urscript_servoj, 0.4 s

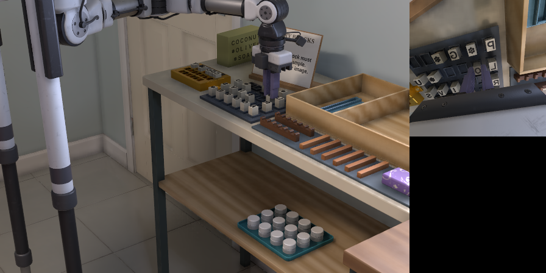R joints -23 87 89 98 92 91 109, 711 -236 42, 0 -1 -100, -8 -100 1, 15. Torso joints 643. Base. Camera -502 -1459 690, 57 71 -41, 77 -63 -2
servoj([-0.3940, 1.5255, 1.5535, 1.7069, 1.6072, 1.5856, 1.9088])
rq_move(219)
set_torso([0.643])
set_base([0.000, 0.000, 0.0000])

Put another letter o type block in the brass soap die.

servoj([-0.3940, 1.5409, 1.5386, 1.7084, 1.5912, 1.5978, 1.9074])
rq_move(255)
